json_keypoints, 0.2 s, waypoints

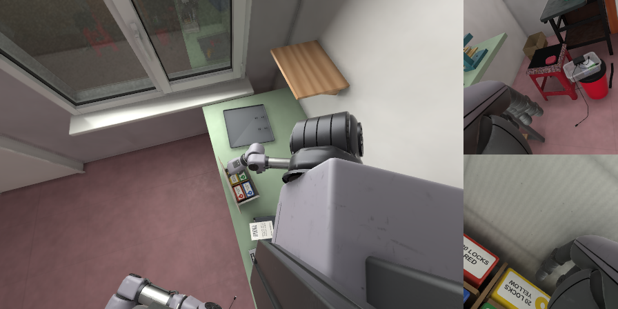R 217 -267 61, 3 1 -100, 80 59 3, 29, tips 23 21 125, 24 89 125, 5 40 64, -11 40 66, -27 37 59. L 383 390 70, 8 4 -100, 92 -39 6, 96, tips 15 12 123, 26 -105 124, 5 -106 125, -16 -106 122, -40 -102 103. Base. Head -74 69. Camera 175 -54 924, 10 -35 -93, -96 -27 0
{"right": {"points": [213.6, -268.6, 181.0, 197.0, -281.5, 60.3, 236.2, -252.5, 61.7], "thumb": [22.8, 20.9, 124.8], "index": [24.3, 89.0, 125.3], "middle": [5.0, 40.4, 64.2], "ring": [-11.3, 39.9, 65.9], "little": [-27.0, 37.4, 59.4]}, "left": {"points": [372.7, 386.0, 189.2, 436.2, 368.0, 73.5, 329.4, 412.7, 66.0], "thumb": [15.0, 12.0, 123.1], "index": [25.9, -105.4, 124.4], "middle": [5.0, -106.2, 125.3], "ring": [-16.1, -106.4, 121.7], "little": [-39.7, -102.1, 103.2]}, "base": [0.0, 0.0, 0.000], "head": [-1.299, 1.200]}

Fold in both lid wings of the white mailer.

{"right": {"points": [213.6, -268.5, 196.0, 197.0, -281.5, 75.3, 236.2, -252.5, 76.7], "thumb": [22.8, 20.3, 124.9], "index": [24.3, 89.3, 125.1], "ring": [-11.5, 39.9, 65.8], "little": [-27.3, 37.5, 58.9]}, "left": {"points": [372.6, 386.1, 189.5, 436.2, 368.1, 73.7, 329.4, 412.8, 66.3]}, "base": [0.2, -0.1, 0.000]}
